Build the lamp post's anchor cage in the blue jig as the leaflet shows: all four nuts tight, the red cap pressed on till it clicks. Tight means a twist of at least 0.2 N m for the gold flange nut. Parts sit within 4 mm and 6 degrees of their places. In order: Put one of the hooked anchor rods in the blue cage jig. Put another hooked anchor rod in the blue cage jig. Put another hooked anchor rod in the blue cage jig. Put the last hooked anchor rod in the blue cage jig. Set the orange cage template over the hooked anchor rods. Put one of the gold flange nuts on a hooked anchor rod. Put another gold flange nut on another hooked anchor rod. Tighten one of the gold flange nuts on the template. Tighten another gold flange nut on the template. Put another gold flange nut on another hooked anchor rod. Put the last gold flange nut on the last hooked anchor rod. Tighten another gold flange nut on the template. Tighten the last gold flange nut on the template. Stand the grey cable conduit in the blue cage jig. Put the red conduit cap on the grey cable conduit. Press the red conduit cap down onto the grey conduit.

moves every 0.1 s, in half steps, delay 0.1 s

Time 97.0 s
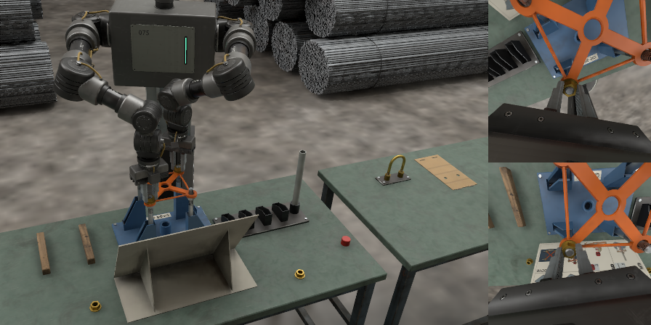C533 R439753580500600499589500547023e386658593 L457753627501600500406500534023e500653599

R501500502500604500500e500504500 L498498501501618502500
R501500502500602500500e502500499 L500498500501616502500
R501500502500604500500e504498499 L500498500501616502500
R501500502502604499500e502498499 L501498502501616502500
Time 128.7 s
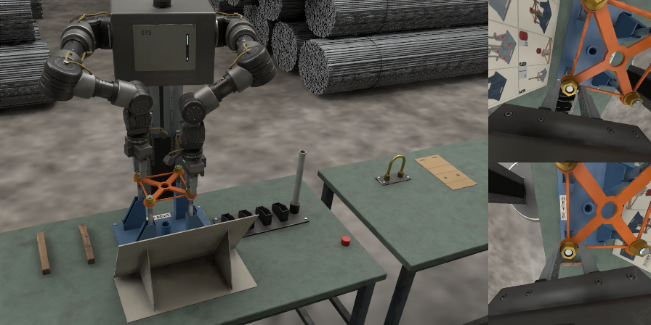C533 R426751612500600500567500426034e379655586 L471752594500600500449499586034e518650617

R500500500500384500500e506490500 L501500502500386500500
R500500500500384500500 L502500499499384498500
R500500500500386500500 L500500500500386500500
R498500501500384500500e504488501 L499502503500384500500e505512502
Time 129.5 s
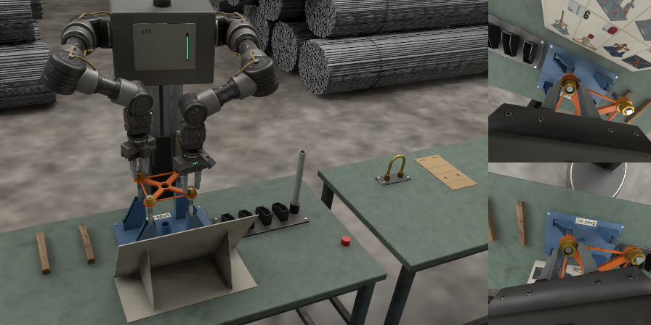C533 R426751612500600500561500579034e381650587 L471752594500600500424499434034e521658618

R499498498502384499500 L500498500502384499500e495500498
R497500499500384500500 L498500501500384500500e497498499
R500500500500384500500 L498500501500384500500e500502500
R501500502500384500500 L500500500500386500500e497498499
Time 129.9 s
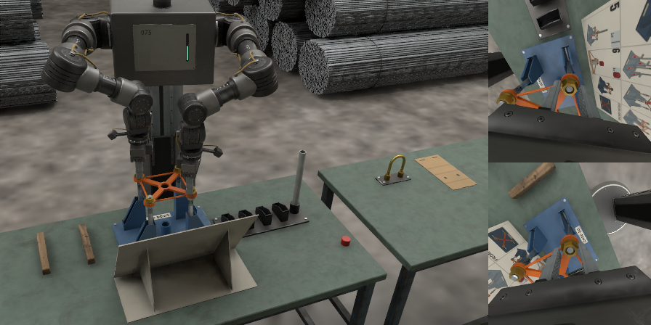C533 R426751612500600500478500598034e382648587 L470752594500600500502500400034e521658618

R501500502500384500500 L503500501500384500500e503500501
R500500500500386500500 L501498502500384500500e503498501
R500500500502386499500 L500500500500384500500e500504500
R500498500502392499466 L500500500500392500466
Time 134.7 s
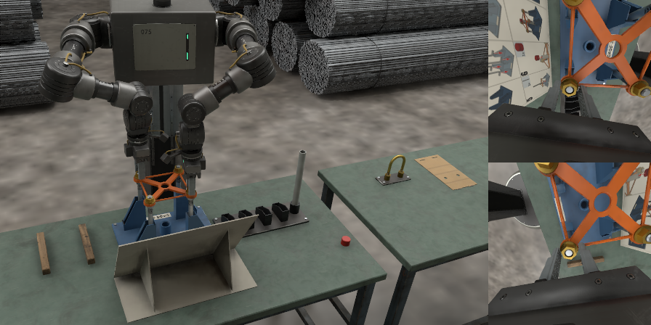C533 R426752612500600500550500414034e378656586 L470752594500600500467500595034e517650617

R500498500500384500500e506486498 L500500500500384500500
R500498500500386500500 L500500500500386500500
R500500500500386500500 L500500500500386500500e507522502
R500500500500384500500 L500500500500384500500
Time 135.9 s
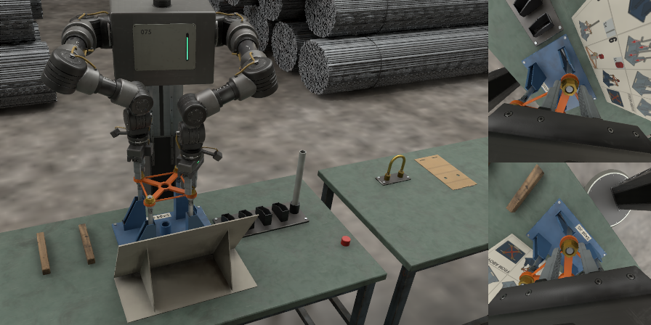C533 R426752612500600500499500600034e382650587 L470752594500600500481500402034e521659618

R498500501500384500500 L500500500500384500500e497498499
R501498502500384500500 L500500500501384502500e502504499
R500500500500384500500 L500500500501384502500e499498498
R500500500502386499500 L501500502500386500500
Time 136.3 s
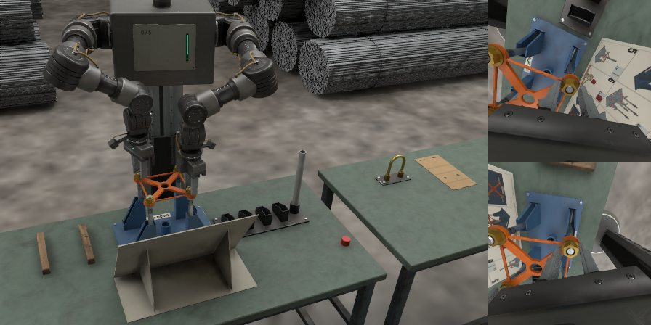C533 R426752612500600499423500564034e383647587 L470752594500600500563500422034e521659618

R500500500502394499466 L500498500500394500466e503506501
R500500500500432500500 L501500502500432500500
R500500500500474500500 L500498500500474500500
hold
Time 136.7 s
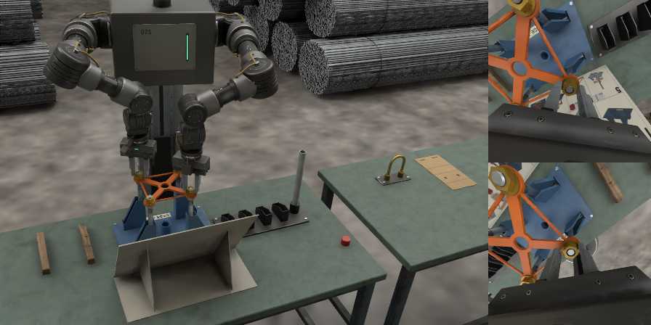C533 R426752612500600500400500507027e384646587 L471752594500600500596500473024e521660618

hold
hold
hold
R504500501500550500500e504500501 L500500500500550500500
R504500501500600500500 L500500500500600500500
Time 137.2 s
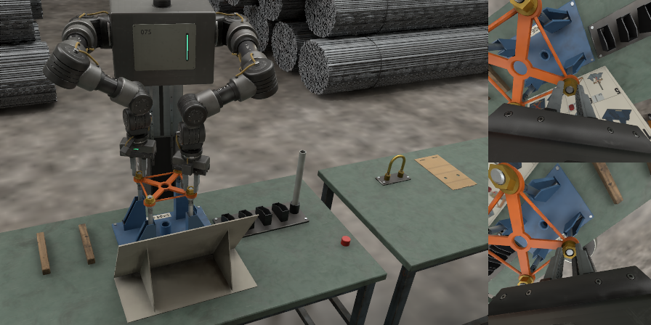C533 R425752612500600500401500511023e384646587 L471752594500600500595500469023e521660618

R504500501499616498500e496508499 L500500500500616500500e490470497
R504500501499620498500 L500500500500616500500
R504500501500622500500 L498500501500618500500
R504500501500620500500 L498500501498618501500e487468498
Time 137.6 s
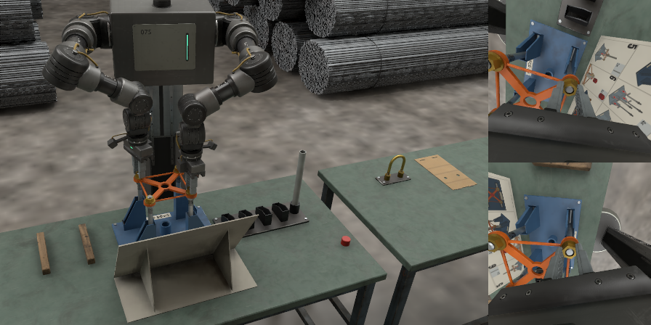C533 R425752612499600500444500583023e383647587 L471752594500600500538500407023e519654618

R504500501499620498500 L498500501498618501500
R504498499499622498500 L498500501498620501500
R506498498499622498500e495508498 L498500501500620500500e480468498
R506498500499620498500 L498500501498618501500
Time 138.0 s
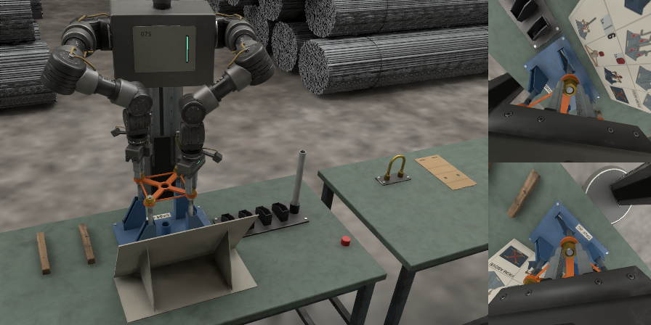C533 R425752612499600500529500596023e381650587 L471752594500600500452500412023e516648617

R506498500499622498500 L498500501498618501500
R506498498500622500500e496508499 L499500503498620501500e494490500
R504498499500620500500 L499500503500620500500e500498500
R504498499497620499500 L501500502500618500500
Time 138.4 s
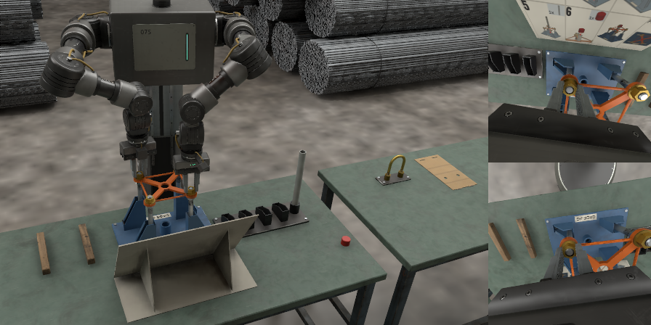C533 R425752612499600501592500538023e380652587 L471752594500600500402500482023e513643617

R504498499497622499500 L501500502500618500500e500500500
R504498499500622500500 L501500502500618500500e506506500
R504498499500622500500 L500500500501620502500e504500501
R504498501500620500500 L500500500500620500500e500502500
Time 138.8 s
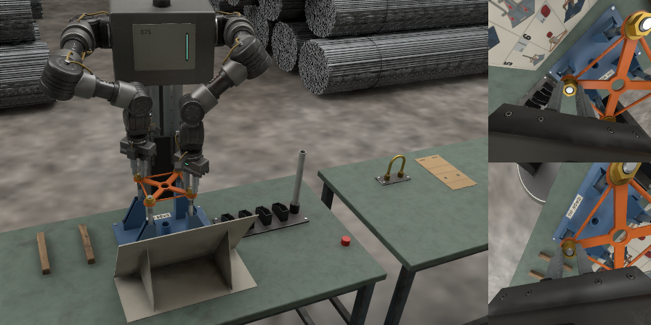C533 R425752612499600500588501452023e379655586 L471753594500600500424500565023e513643617

R504498501500620500500 L500500500498620501500
R504498501500622500500e498506501 L500500500499620503500e504500501
R504498501499622498500 L500500500498618501500e506506500
R504498501499620498500 L500500500498618501500e500500500
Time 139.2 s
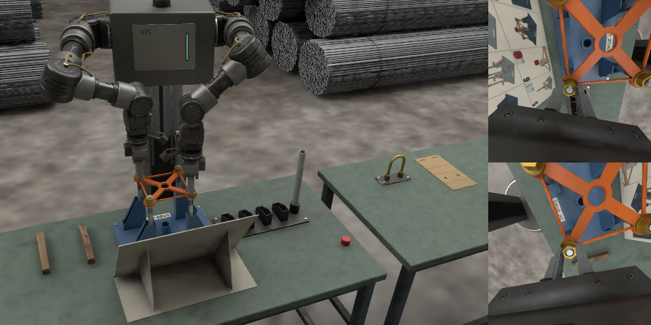C533 R425752612499600500518500402023e379657586 L470753594500600500503500600023e512643617

R504498501499620498500 L500500500500618500500
R504498501499612498511e506486500 L500500500500610500511
R504498501501570497500 L500500500498568501500
R504498501502526499500 L500500500498524501500
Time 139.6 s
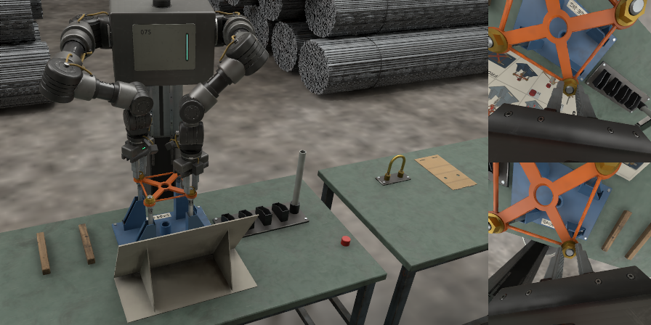C533 R425753612499600499440499420023e379657586 L470753595500600500575500566028e510641617

hold
R500500500500494500500 L502498499500492500500
R498500501499452498500 L500498500500450500500
R498500501499408498500e502486499 L500500500500408500500
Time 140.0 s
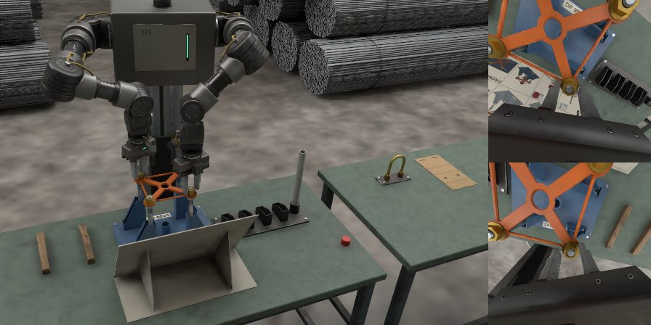C533 R426752612500600500441500419034e379656586 L471752594500600500574500568034e510640617

R500500500500388500500 L500500500500388500500
R500498500501384502500 L502500499500384500500
R502498499500386500500 L503500501500384500500
R500500500500384500500e504488501 L500500500500384500500e513518500
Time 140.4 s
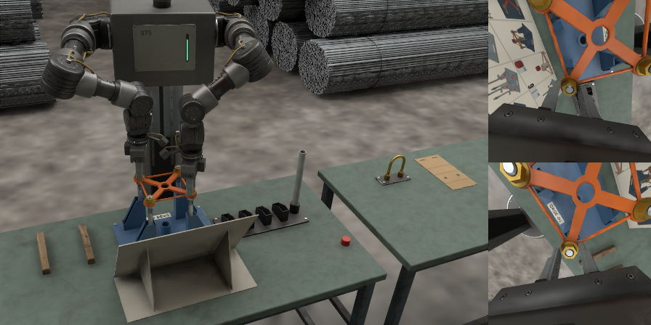C533 R426752612500600500520500402034e380654586 L471752594500600500500500600034e514646617

R498500501500382500500 L498500501500384500500
R498500501500384500500 L498500501500386500500
R500500500500386500500e504490501 L501502502500386500500
R502500499500386500500 L500500500500386500500
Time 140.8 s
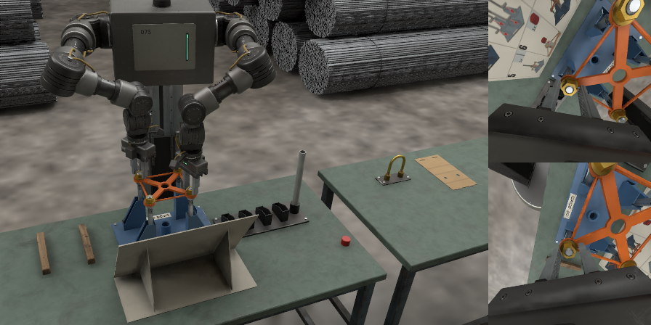C533 R426752612500600500588500453034e381652587 L470752594500600500423500564034e517651617

R501500502500386500500e509484501 L500500500500384500500
R500498500500384500500 L500500500500384500500
R498500501500384500500 L500500500500384500500
R501500502502384499500 L499500503500384500500e505510502
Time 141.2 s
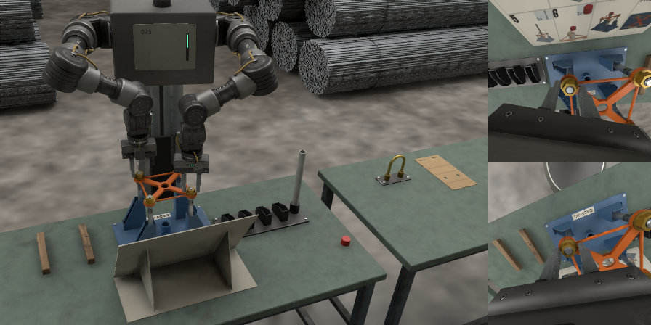C533 R426752612500600500593500537034e383649587 L471753594500600500402500482034e520657618

R500500500500384500500 L500500500500384500500e500500500
R499500498500384500500 L500500500500384500500e497494499
R500500500500386500500 L500500500502386499500
R500498500500384500500e507486502 L500498500502386499500e498498501
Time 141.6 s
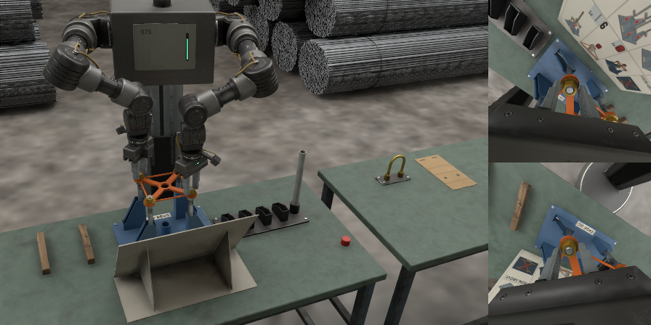C533 R426752612500600500532500595034e384647587 L471753594500600500450499413034e521659618

R500500500500382500500 L501500502500384500500e503500501
R500500500500384500500 L500500500500384500500e500496500
R500500500500384500500 L498500501500382500500e501500502
R500498500502386499500 L500498500500384500500e500496500
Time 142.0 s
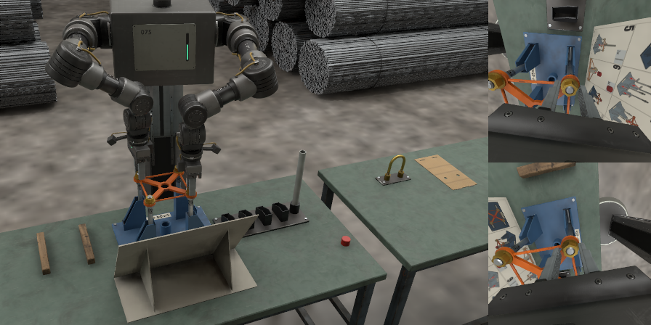C533 R426752612500600499448500585034e385645587 L471753594500600500534500406034e521659618

R500500500502384499500e493508498 L501500502500384500500e502502499
R501500502500392500466 L500500500500394500466e497496499
R500500500500434500500e500506500 L498500501500434500500
R500500500500476500500 L498500501500476500500
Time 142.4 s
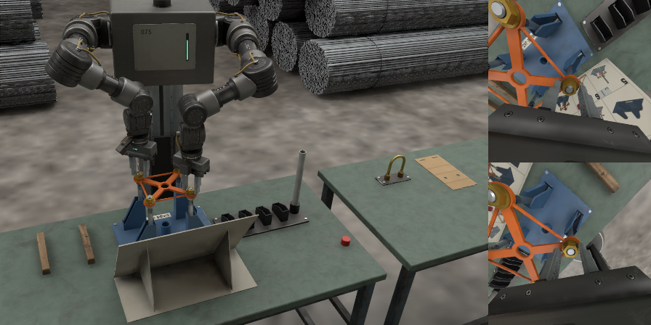C533 R426752612500600500402500522031e385645587 L471753594500600499591500459034e521659618

hold
L500500500501500502500
hold
hold
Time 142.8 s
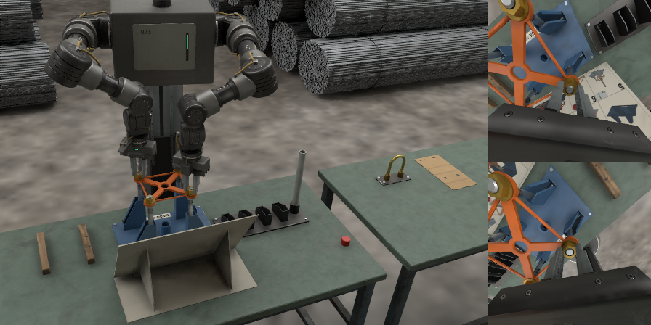C533 R425752612499600500401499517023e385645587 L471753594500600500593500464023e521659618

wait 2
R504500499499550498500 L500500500500550500500
R504500499499600498500 L500500500500600500500e490476495
R504500499499618498500 L500500500500616500500
R504500499500620500500 L500500500500618500500e488468496
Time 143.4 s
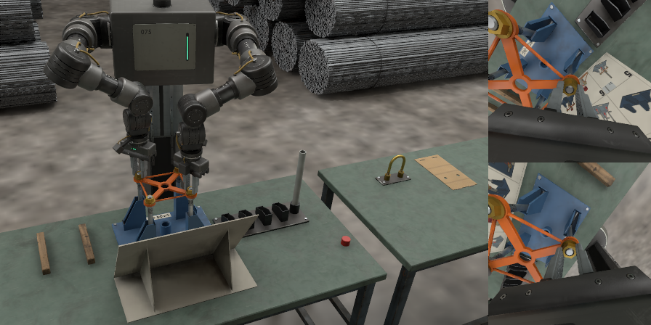C533 R425752612500600500413500550023e384646587 L471753594500600500574500433023e520656618

R504500499500622500500 L500500500500618500500
R504500499500622500500 L500500500500618500500
R504500499500622500500e496508499 L500500500498620501500e485468499
R504500499500622500500 L500500500498620501500
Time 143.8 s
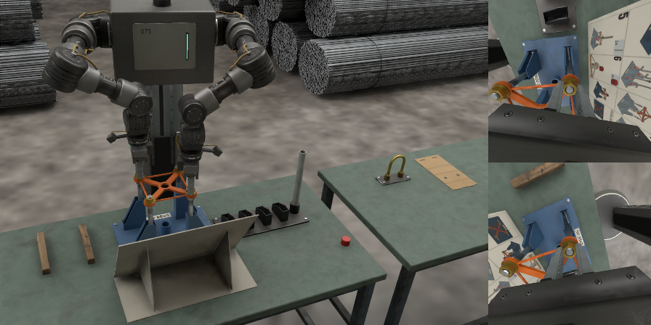C533 R425753612499600500484500599023e382649587 L471753594500600501496501400023e517650617

R504500499499622498500 L500500500498618501500
R504500499499622498500 L500500500498618501500
R504500499500620500500e497508499 L500500500498618501500e487482500
R504500501500622500500 L500500500498620501500e500496500
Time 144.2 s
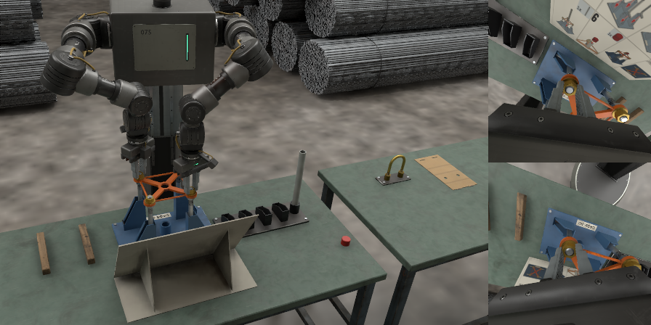C533 R425753612500600500567500575023e381652587 L471753594500600501420500441023e513644617

R504500501500620500500 L500500500498618501500e500500500
R504500501500622500500 L500500500498620501500e500502500
R504500501499620498500 L500500500498618501500e500502500
R504500501499620498500 L500500500498616501500e500500500
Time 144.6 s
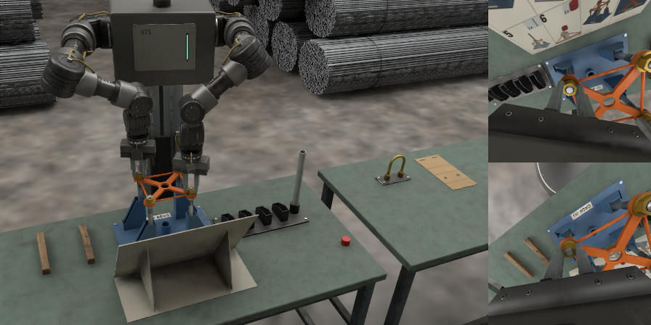C533 R425753612499600500600501495023e380653586 L471753594500600500403500526023e512643617

R504500501500622500500 L500500500498618501500e500500500
R504500501500620500500 L500500500500618500500e500500500
R504500501499622498500 L500500500500618500500e500500500
R504500501499622498500 L500500500500618500500e500500500
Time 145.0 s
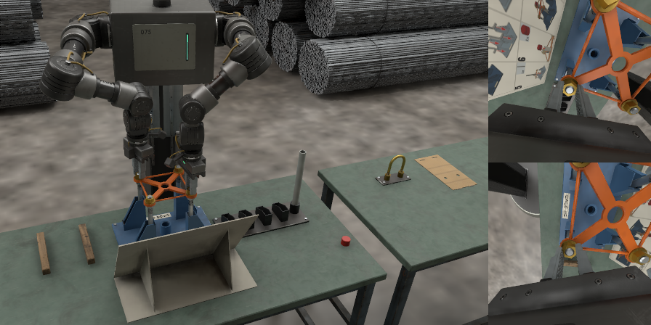C533 R425753612499600500560500420023e379655586 L471753594500600500459500591023e512643617

R504500501499620498500 L500500500500618500500e500498500
R504500501499622498500 L500500500498620501500e500500500
R504500501499622498500 L500500500498618501500
R504500501499614498511 L500500500498612501511
